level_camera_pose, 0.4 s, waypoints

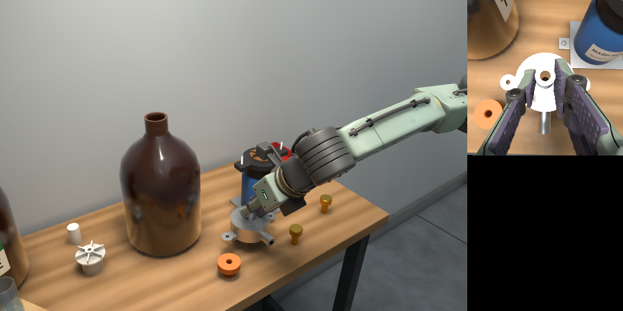R 51 491 630, -37 79 49, 80 0 61, 21. Base. Camera 584, 1 51 86, 100 -3 0
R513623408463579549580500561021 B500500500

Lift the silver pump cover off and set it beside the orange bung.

R512630407463579549580500561000
